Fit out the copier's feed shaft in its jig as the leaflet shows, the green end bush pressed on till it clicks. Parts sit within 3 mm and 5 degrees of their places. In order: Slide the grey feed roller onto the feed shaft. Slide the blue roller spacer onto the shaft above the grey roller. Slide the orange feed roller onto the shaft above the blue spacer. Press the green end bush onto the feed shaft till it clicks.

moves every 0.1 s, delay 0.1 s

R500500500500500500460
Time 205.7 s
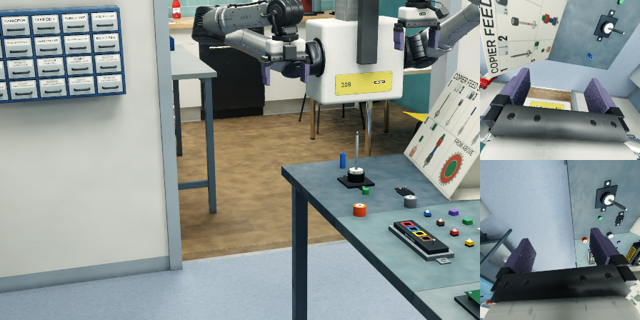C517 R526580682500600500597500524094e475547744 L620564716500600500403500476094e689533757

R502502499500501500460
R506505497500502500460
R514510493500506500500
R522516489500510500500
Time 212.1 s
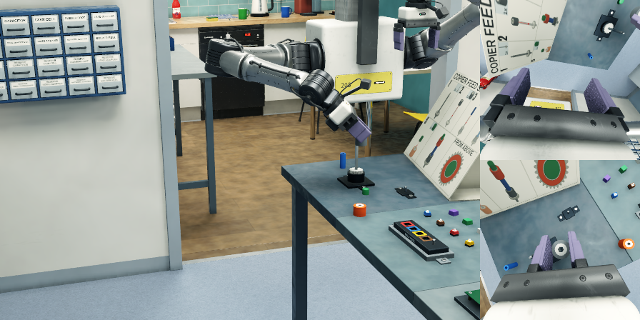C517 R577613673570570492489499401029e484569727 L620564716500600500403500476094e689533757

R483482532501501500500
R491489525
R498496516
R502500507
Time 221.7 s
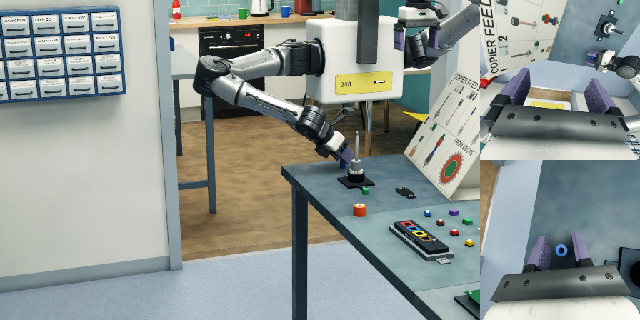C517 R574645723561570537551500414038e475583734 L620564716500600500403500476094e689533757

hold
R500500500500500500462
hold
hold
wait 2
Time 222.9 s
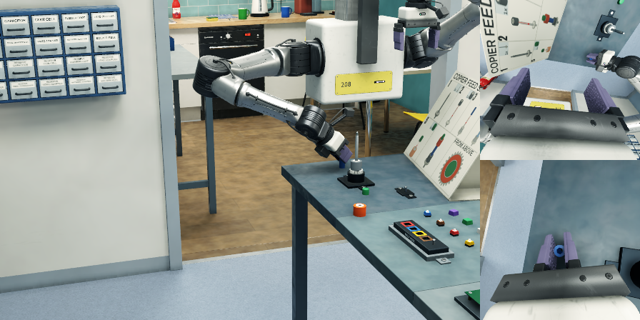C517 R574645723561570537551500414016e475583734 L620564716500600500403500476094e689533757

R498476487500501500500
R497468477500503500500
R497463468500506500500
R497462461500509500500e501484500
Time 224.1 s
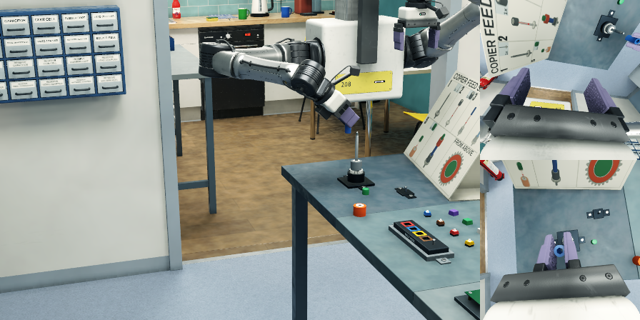C517 R572607686568570520527500404016e479570731 L620564715500600500403500476094e689533757

Re503497498
R501500500
R500501500
hold
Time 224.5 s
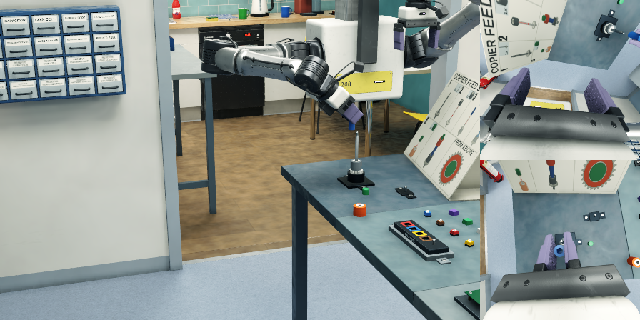C517 R574606685568571519526500404016e481568730 L620564716500600500403500476094e689533757

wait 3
R501500500
R503500501
R505500502
R505500502
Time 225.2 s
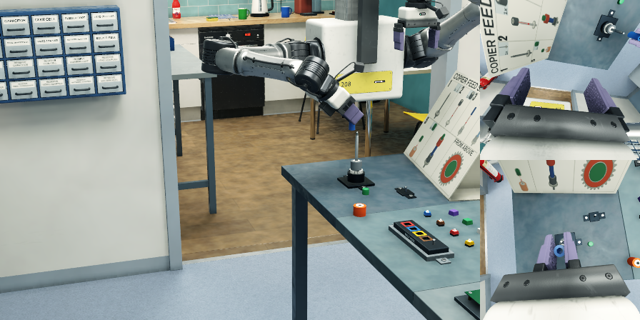C517 R575606685568571519527500404016e481568730 L620564716500600500403500476094e689533757

R505500502499501500500
R505501502
R505501502
R504503502
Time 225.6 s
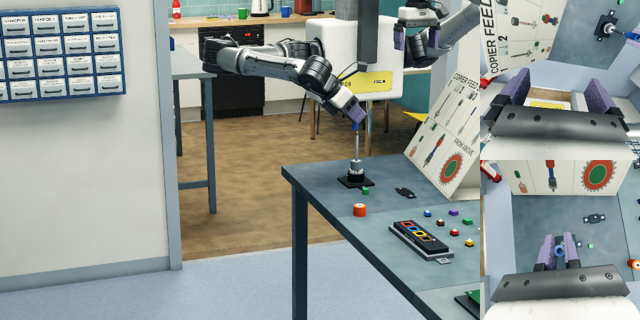C517 R577606686568571518526500403016e482568729 L620564716500600500403500476094e689533757

R503504501
R502505501
R501505500
R500505500
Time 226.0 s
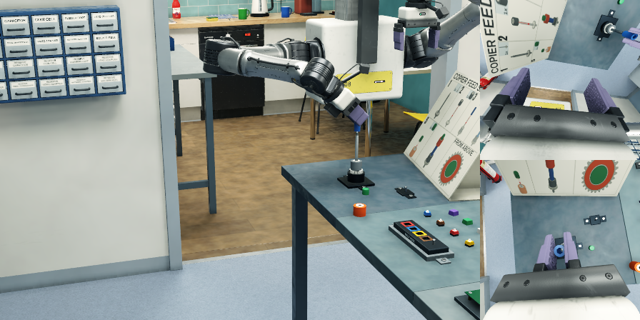C517 R578607687568571518526500403016e483568729 L620564716500600500403500476094e689533757

R499505500
R499506500
R500506500
R500506500
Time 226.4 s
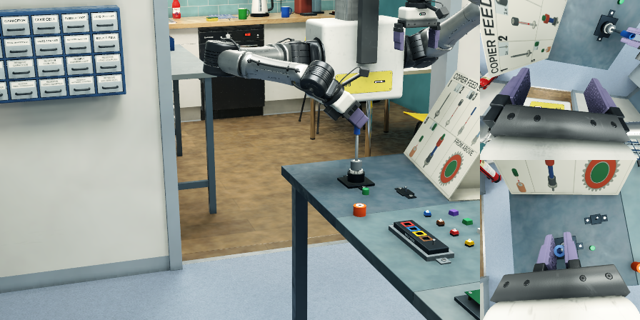C517 R578610687568571518526500403016e483569728 L620564716500600500403500476094e689533757

R500505500
R500505500
R500504500
hold
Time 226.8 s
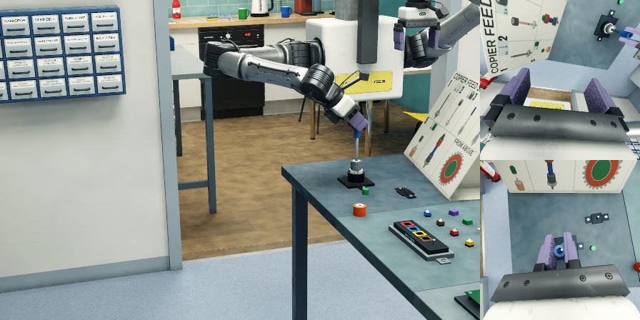C517 R578612687568571518526500403016e483570728 L620564716500600500403500476094e689533757

hold
hold
R500502500
R500505500
R500511500
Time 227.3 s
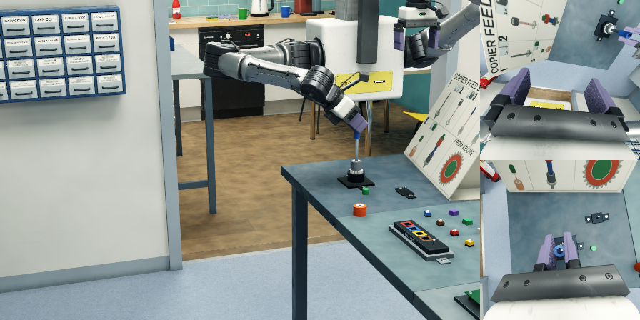C517 R578613687568571518526500403016e483571728 L620564716500600500403500476094e689533757

R500517500
R500522500
R500525500500501500500
R500524500
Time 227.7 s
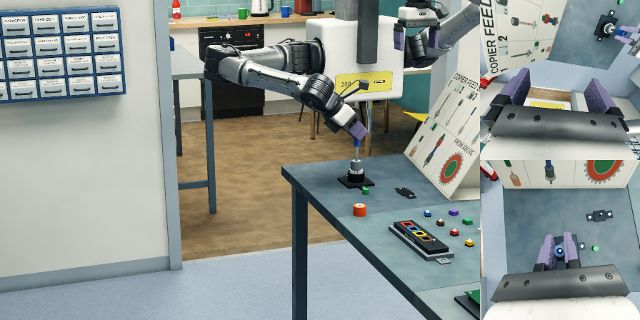C517 R578619687568571518526500403016e483573728 L620564716500600500403500476094e689533757

R500520500e502506498
R500513500e501502499
R500508500
R500504500
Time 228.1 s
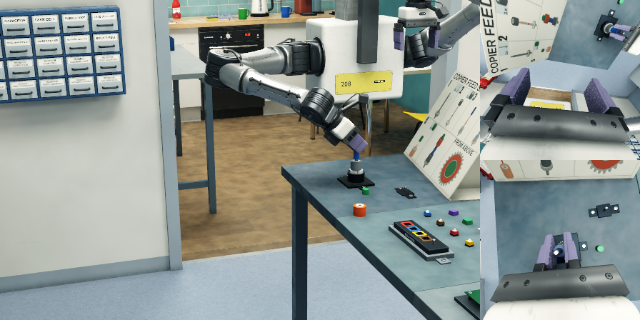C517 R578627687569571517525500403016e483576727 L620564716500600500403500476094e689533757

hold
hold
R500500500500500500532
hold
hold
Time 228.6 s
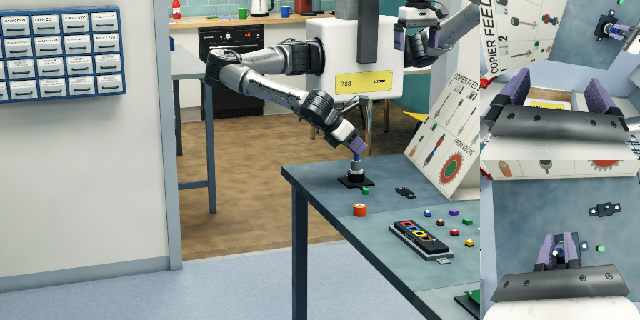C517 R578628687569571517525500403016e484577727 L620564716500600500403500476094e689533757

hold
hold
hold
hold
